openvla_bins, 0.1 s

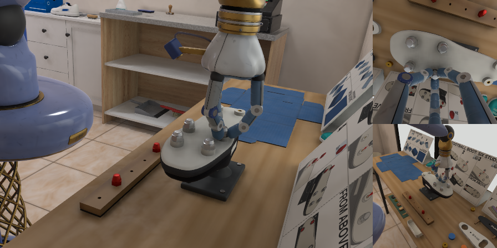R 59 7 539, -9 92 38, 63 -25 73, 11, tips 0 -13 147, 12 7 146, -11 6 146. Base. Camera 356, 8 -92 -38

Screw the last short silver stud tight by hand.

128 128 128 124 167 145 0 128 128 128 128 128 128 128 128 128 128 128 128
